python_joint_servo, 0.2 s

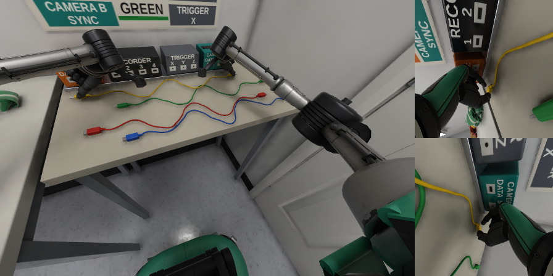R joints 87 35 -60 72 17 -79 9, 748 -347 840, 5 -71 -70, 100 9 -2, 7, tips 16 32 123, 16 64 125, 6 43 73, -10 40 65, -21 39 59. L joints 108 23 -94 76 36 -98 40, 689 206 841, -7 71 -70, -100 -10 1, 7, tips 16 -32 123, 16 -64 125, 6 -44 73, -10 -40 65, -21 -39 59. Torso joints 116. Base. Camera 213 -28 1136, 56 -26 -79, -31 -95 10
right.servo_j([1.520, 0.610, -1.045, 1.249, 0.297, -1.381, 0.150])
right.gripper.move(0.007)
right.move_thumb(0.016, 0.032, 0.123)
right.move_index(0.016, 0.064, 0.125)
right.move_middle(0.006, 0.043, 0.073)
right.move_ring(-0.010, 0.040, 0.065)
right.move_little(-0.021, 0.039, 0.059)
left.servo_j([1.880, 0.410, -1.646, 1.331, 0.632, -1.703, 0.704])
left.gripper.move(0.007)
left.move_thumb(0.016, -0.032, 0.123)
left.move_index(0.016, -0.064, 0.125)
left.move_middle(0.006, -0.044, 0.073)
left.move_ring(-0.010, -0.040, 0.065)
left.move_little(-0.021, -0.039, 0.059)
torso.move(0.116)
base.move(0.000, 0.000, 0.000)

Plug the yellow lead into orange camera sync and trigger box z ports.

right.servo_j([1.503, 0.612, -1.047, 1.246, 0.288, -1.363, 0.161])
right.gripper.move(0.009)
right.move_thumb(0.015, 0.028, 0.124)
right.move_index(0.015, 0.066, 0.126)
right.move_middle(0.006, 0.043, 0.074)
right.move_ring(-0.010, 0.040, 0.066)
left.servo_j([1.862, 0.405, -1.651, 1.325, 0.621, -1.692, 0.716])
left.gripper.move(0.009)
left.move_thumb(0.015, -0.028, 0.124)
left.move_index(0.015, -0.066, 0.126)
left.move_little(-0.021, -0.039, 0.060)
